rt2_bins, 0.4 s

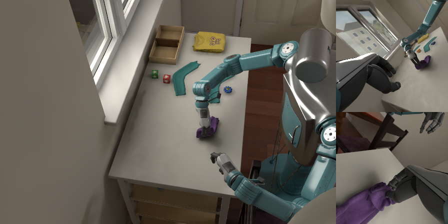R 533 -77 52, 1 4 -100, 12 99 4, 2, tips 14 34 124, 22 51 126, 5 51 126. L 540 222 232, 17 -47 -87, -30 81 -50, 27, tips 15 -26 124, 21 -67 125, 4 -68 125. Base. Camera 758 910 1423, -3 -64 -77, -99 12 -6

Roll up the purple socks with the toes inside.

0 115 113 138 165 123 81 255 128 128 128 128 127 128 128 127 128 128 128 128 128 128 128 184 128 128 128 128 128 128 128 128 128 128 128 128
